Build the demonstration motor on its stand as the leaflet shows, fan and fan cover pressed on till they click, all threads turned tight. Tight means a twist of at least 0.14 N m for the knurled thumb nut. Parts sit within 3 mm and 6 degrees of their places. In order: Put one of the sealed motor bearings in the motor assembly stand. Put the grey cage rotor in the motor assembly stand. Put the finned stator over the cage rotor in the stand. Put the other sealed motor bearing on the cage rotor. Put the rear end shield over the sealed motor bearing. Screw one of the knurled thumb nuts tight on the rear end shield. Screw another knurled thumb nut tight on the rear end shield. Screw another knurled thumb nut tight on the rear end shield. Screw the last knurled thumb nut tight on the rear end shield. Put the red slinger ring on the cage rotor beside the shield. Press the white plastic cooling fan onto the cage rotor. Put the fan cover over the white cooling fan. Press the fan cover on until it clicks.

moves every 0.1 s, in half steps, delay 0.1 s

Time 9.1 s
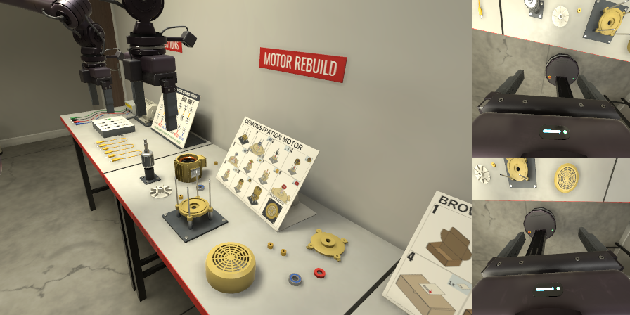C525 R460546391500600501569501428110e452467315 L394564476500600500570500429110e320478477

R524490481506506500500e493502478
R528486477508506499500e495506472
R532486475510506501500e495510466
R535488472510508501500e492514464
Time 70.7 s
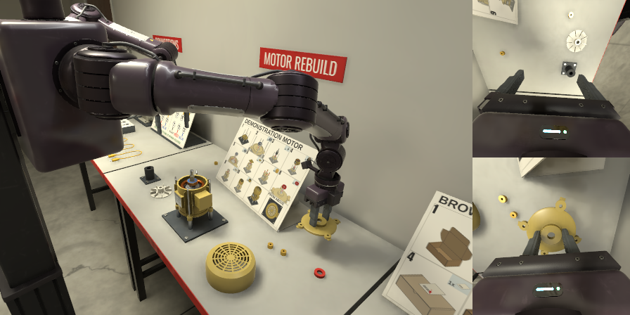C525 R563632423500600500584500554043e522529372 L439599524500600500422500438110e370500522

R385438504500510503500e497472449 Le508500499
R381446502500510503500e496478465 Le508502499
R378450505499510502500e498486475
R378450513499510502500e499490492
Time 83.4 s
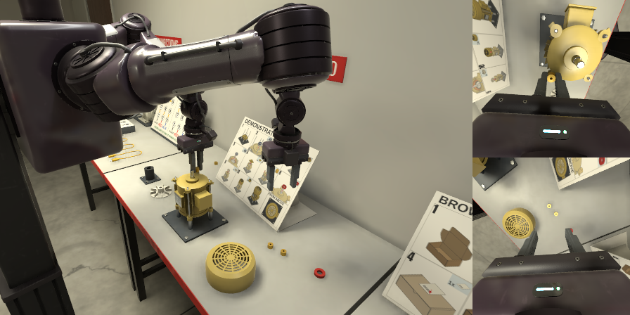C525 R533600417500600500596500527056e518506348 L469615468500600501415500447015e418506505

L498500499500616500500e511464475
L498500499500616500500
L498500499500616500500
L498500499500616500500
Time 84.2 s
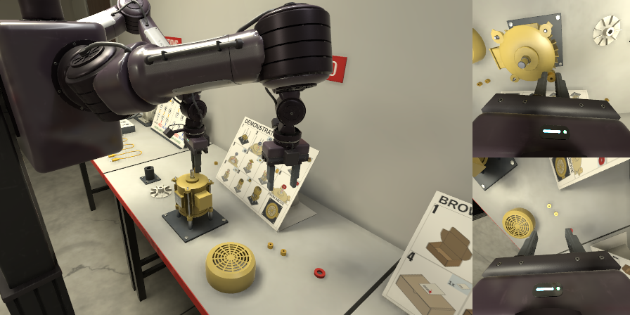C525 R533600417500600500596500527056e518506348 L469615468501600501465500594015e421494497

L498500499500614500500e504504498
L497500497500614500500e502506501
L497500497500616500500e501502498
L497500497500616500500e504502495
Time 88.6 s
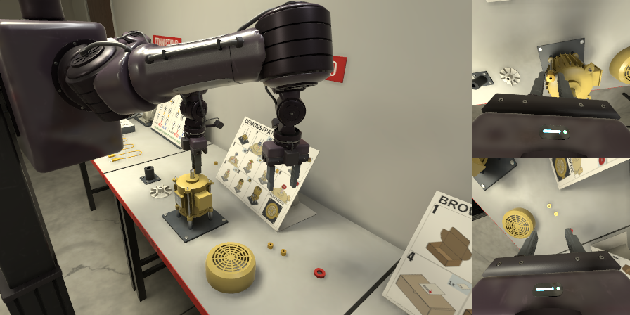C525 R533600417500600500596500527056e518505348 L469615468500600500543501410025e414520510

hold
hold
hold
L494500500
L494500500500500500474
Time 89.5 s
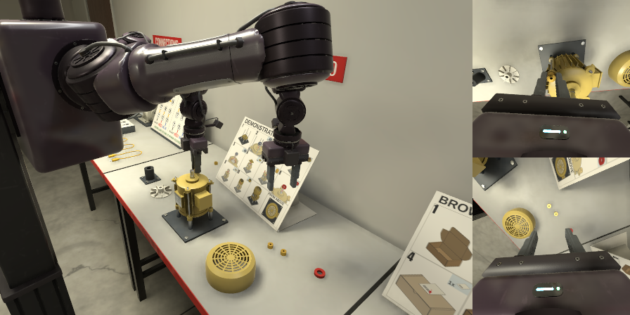C525 R533600417500600500596500527056e518505348 L468615468500600500545500411017e414521510

hold
L497500500498510499500
L497500500498550499500
L497500500500592500500e507474495
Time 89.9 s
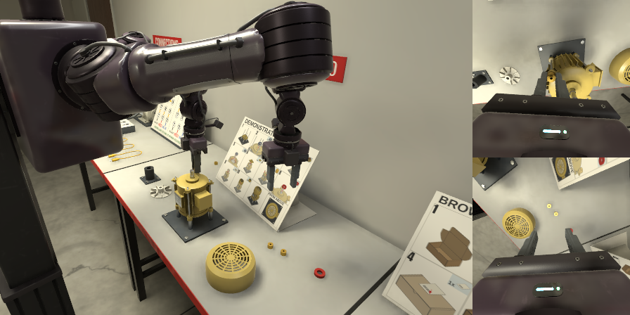C525 R533600417500600500596500527056e518505348 L468615468500600500537500407016e414520510

Re502500507 L497500500500612500500
L496500499500614500500e509470489
L496500499500614500500
L496500499500616500500e509466487
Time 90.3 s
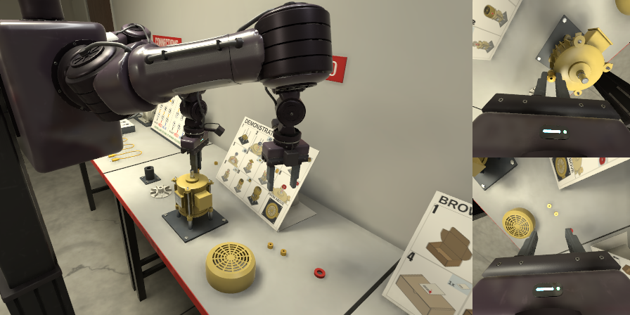C525 R533600417500600500596500527056e518506348 L468615468500600500456500410016e415514509

L497500497500616500500
L497500497500616500500
L497500497500616500500e511466481
L496500499500616500500
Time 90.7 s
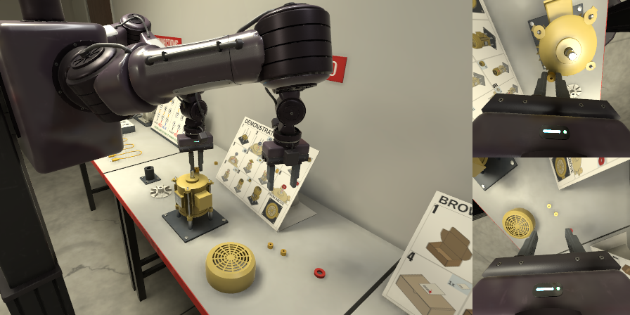C525 R533600417500600500596500527056e518506348 L469615468500600500402500478016e417508506

L496500499500614500500
L494500498500614500500e513468476
L494500498500616500500
L494500498500616500500
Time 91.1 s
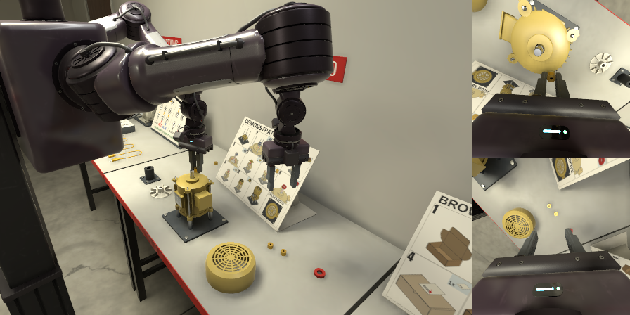C525 R533600417500600500596500527056e518505348 L469615468500600500428500570016e420498500

L494500498500616500500e509484481
L494500498500616500500e504500495
L494500498500614500500
L494500498499616502500e505500494
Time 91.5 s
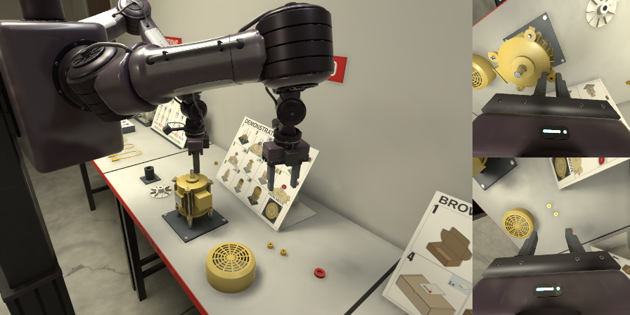C525 R533600416500600500596500527056e518506348 L469615468500600500498500600016e420495498

L494500498499616502500e503506500
L494500500500614500500e504504498
L494500500500614500500e503504500
L494500500500616500500e502508501
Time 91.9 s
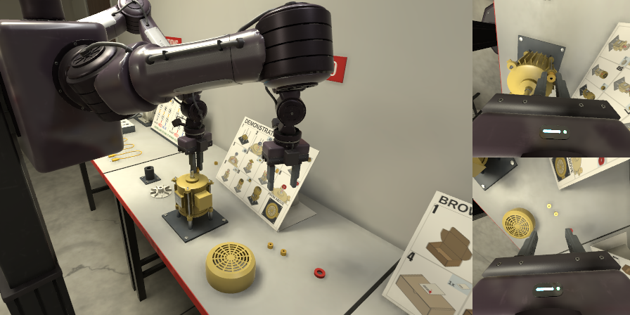C525 R533600417500600500596500527056e518506348 L469615468500600500576500565016e421494497

L494500500500616500500e503506500
L494500500500616500500e503504500
L494500500500614500500
L496500499500606500510
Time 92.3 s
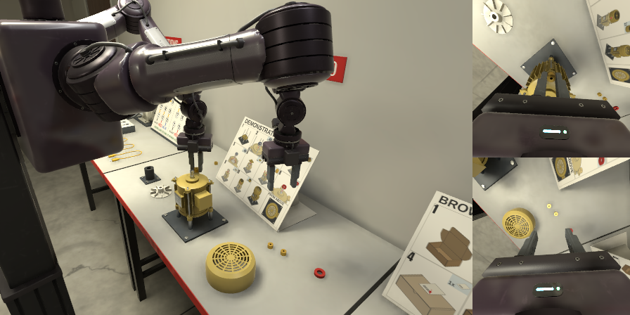C525 R533600417500600500596500527056e518506348 L469615468500600500598500482016e420494497

L496500499500566500500
L496500499500522500500
hold
L496500499500500500500
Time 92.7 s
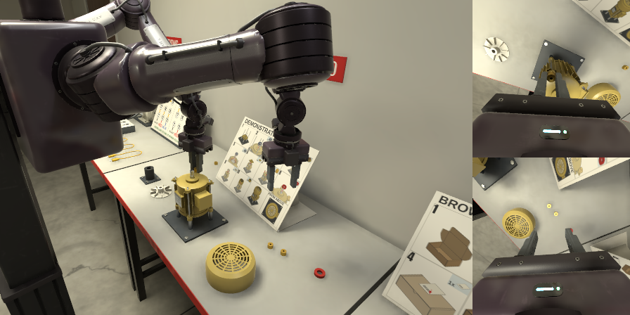C525 R533600417500600500596500527056e518506348 L468615468500600500583500445026e421491494

hold
L499498502500492500500
L499500502500450500500
L497500500500406500500
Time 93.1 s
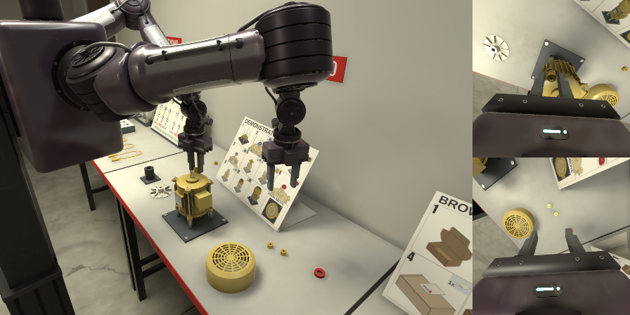C525 R533600416500600500596500527056e518506348 L468615468500600500587500451026e421491494

L497498500500388500500
L497498500500386500500
L497498500501384498500
L497498500500384500500
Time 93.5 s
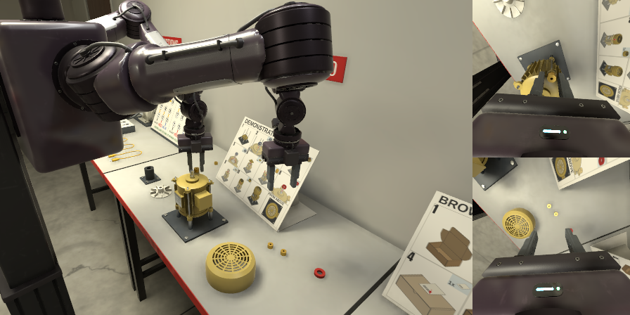C525 R533600417500600500596500527056e518506348 L468616468500600500594500533026e419499500

L497500500500386500500e496534517
L497500500502386501500
L497498500500384500500
L497500500500384500500
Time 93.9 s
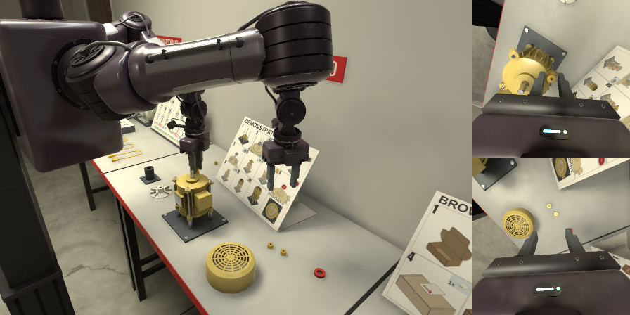C525 R533600416500600500596500527056e518505348 L468615468500600500534500594026e418506505

L496500499500386500500
L496498499501386498500e496528507
L497498500500384500500
L498498499500384500500
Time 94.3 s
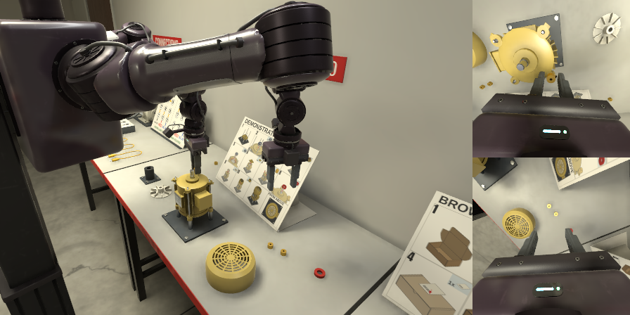C525 R533600417500600500596500527056e518505348 L468615468500600500449500586026e415513508

L497500500502386501500e500520503
L497500500500386500500e501504498
L497500500500384500500e504492495
L496498499500384500500e501502498
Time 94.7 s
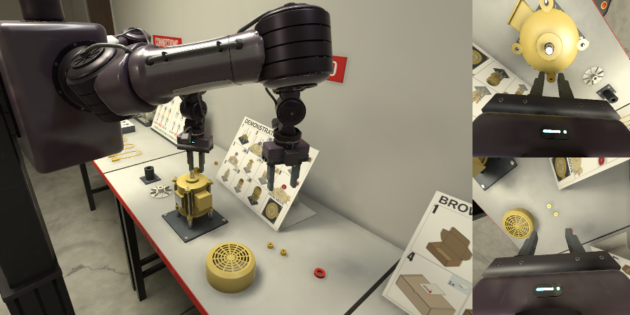C525 R533600417500600500596500527056e518506348 L468616468500600500401500515026e414518509

L497498497500386500500e503500500
L496500499500384500500e503502500
L499498502500384500500e503498497
L497500500500386500500e503508497
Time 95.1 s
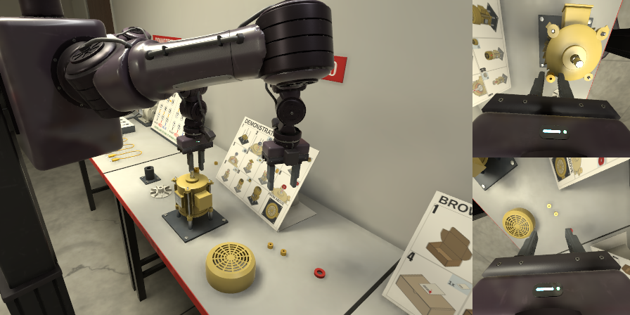C525 R533600416500600500596500527056e518505349 L468616468500600500426500432026e415517509

L497498500500386500500e501502498
L497498500500384500500e503498497
Re502496507 L496498499500384500500
L496498499500394500500
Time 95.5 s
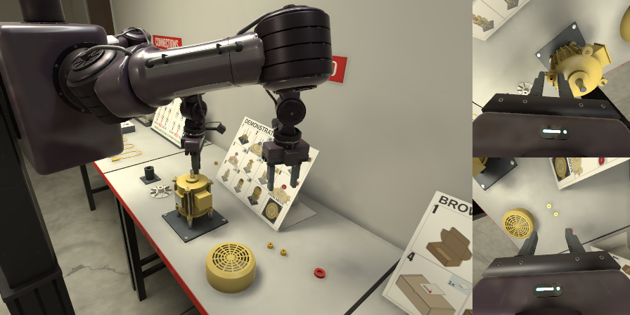C525 R533600416500600500596500527056e517506348 L468616468500600500506500400026e415517509

L496500502500434500500
hold
hold
L498498499500500500500
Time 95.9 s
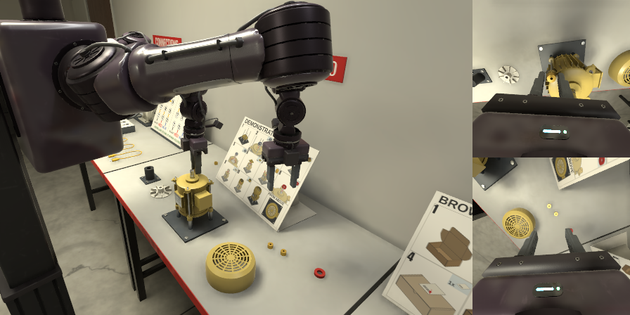C525 R533600417500600500596500527056e518505348 L468616468500600500544500410026e414521510

hold
L496500499500500500474
hold
hold
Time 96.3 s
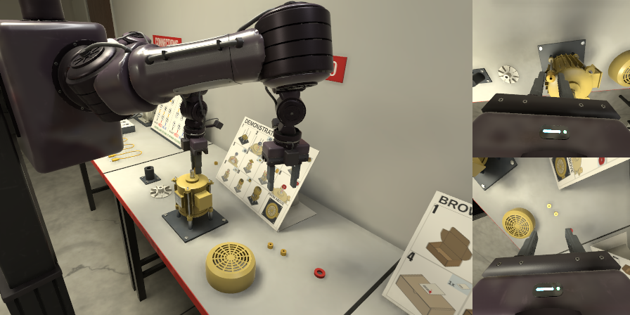C525 R533600416500600500596500527056e518505348 L468616468500600500545500411026e414521510

L497498500
hold
hold
L497498500498508499500
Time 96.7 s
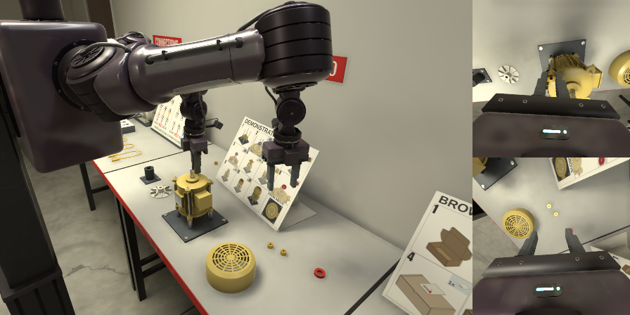C525 R533600417500600500596500527056e518505348 L468616468500600500545500411016e414521510

L497498500498550499500
L497498500500594500500
L497498500500610500500e511470491
Re502500504 L498498499500614500500
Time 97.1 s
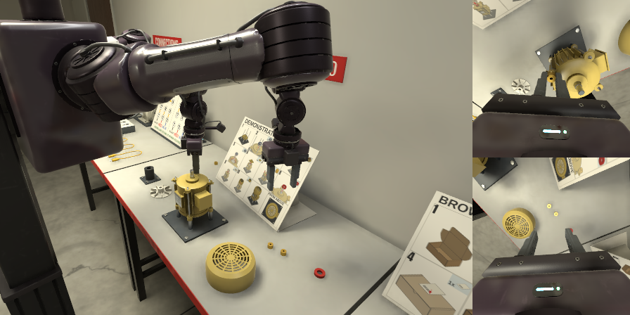C525 R533600417500600500596500527056e518505348 L468616468500600500498500400016e414519510

L498498499500616500500
L497498497500616500500e509466487
L497498497500614500500
L497498497500616500500
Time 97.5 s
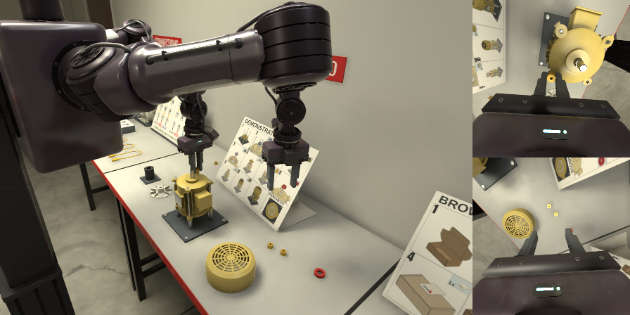C525 R533600417500600500596500527056e518506348 L468616468500600500421500438016e416511507

L497498497498616499500e510468482
L497498497498616499500
L495498496500614500500
L495498496500614500500e513468476
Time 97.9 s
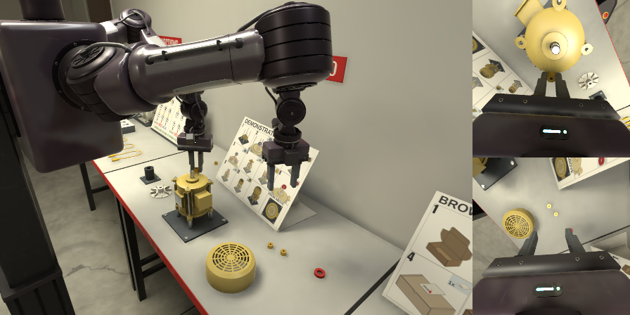C525 R533600417500600500596500527056e518506348 L469616468500600500402500522016e418504504

L494498498500616500500
L494498498500616500500e512466471
L494500498500616500500e509480481
L494500498500616500500e504494493
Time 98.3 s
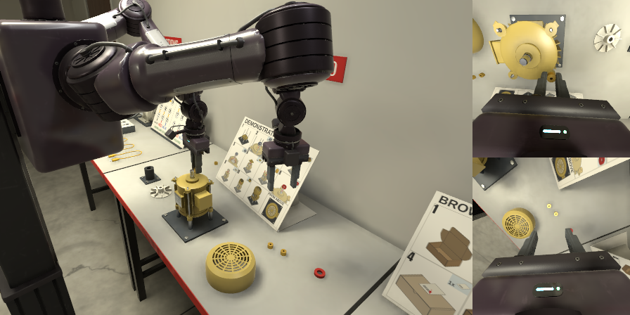C525 R533600416500600500596500527056e518505348 L469616468500600500455500589016e420496498

L494500498500614500500e503500497
L493500499500614500500e502504501
L493500499499616502500e502506501
L493500499499616502500e503502497
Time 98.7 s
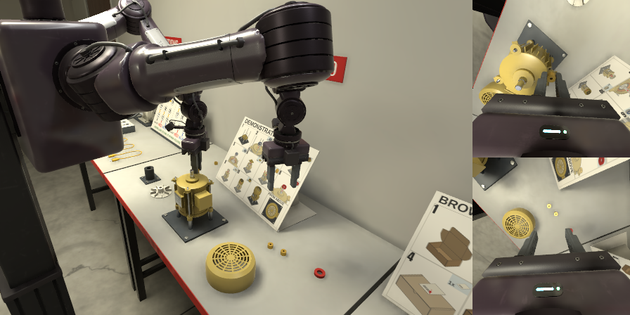C525 R533600417500600500596500527056e518505348 L469616468500600500541500591016e421495497

L494500500500616500500e503504500
L494500500500616500500e502508504
L494500500500614500500e504504498
L494500500500614500500e503502497
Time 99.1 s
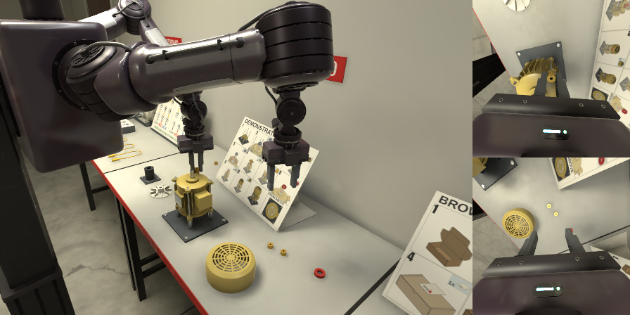C525 R533600416500600500596500527056e518505348 L469616468500600500597500526016e421495497

L494500500500616500500
L494500500500606500510
L496500502500566500500
hold
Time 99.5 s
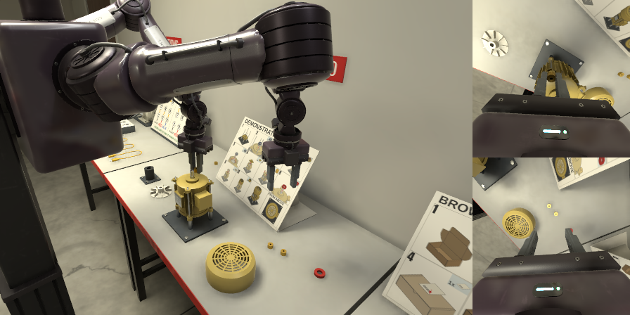C525 R533600416500600500596500527056e518506348 L468616468500600500586500448016e421492494

L497500500500504500500
L497498500500492500500
L497498500500450500500
L498498499500406500500
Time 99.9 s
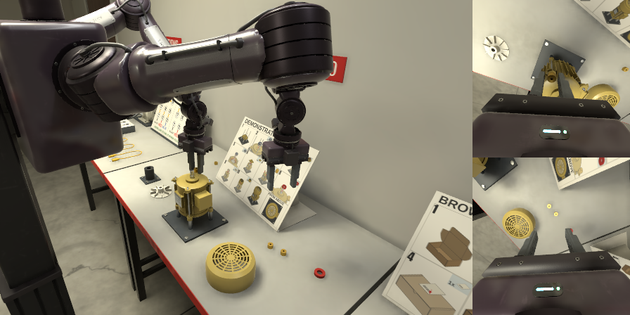C525 R533600417500600500596500527056e518506348 L468616468500600500587500451026e422492494

L498498499500388500500
L497498500500386500500
L497498500501384498500
L497498500501384498500
